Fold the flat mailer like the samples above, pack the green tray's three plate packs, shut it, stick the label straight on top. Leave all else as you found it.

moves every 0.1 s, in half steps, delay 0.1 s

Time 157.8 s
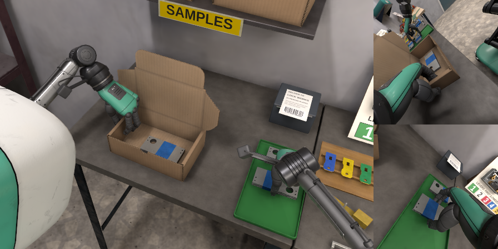C545 R561669371500600500537500593050t515515624i524580625m506580625r490540565l479539559e572603266 L460663409500600503409499541004t513463623i522444624m505444624r490456555l478458551e398638354

R498458500t503530492i498482497m500483496r500500497l501501498e503480495
R484432503l501501498
R458420502502502500500r500500497l501501498
R424428499t502531492l500500498
R404438499500502500500i499483497r500501497l500500498
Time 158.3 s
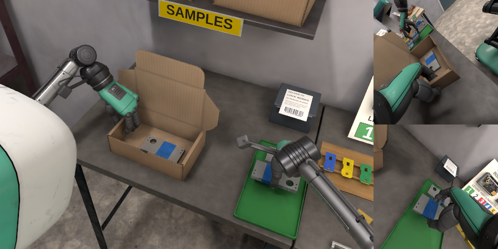C545 R557660370500600500537500593047t515516624i523579625m506579625r490540560l479540555e572599266 L460663409500600503409499541004t513463623i522444624m505444624r490456555l478458551e397638354

R391448498
R387454498500502500500r500501498l500501498e489490547
R391460508e484490560
R396470521498502500500e476492574
R403480536r499501499l500501499e468498582
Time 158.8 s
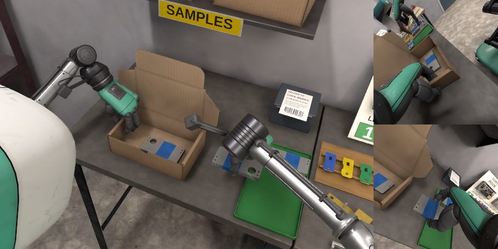C545 R531647369500600501539499592047t515516624i524578625m506578625r490541557l479541552e570597275 L460663409500600503409499541004t513463623i522444624m505444624r490456555l478458551e397638354

R410486549e458500586
R417494556500502502500e454502583
R420496557e447502580
R422496557e444502575
R420494557e437500572
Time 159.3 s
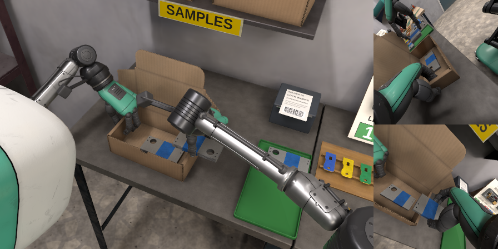C545 R509645380500600500540501591047t515516624i524578625m506578625r490542556l478542551e559598296 L460663409500600503409499541004t513463623i522444624m505444624r490456555l478458551e397638354

R422498557e434500566
R424500556500502500500e431500561
R440518545e442508544
R466546525e467520521
R491568508e489530504
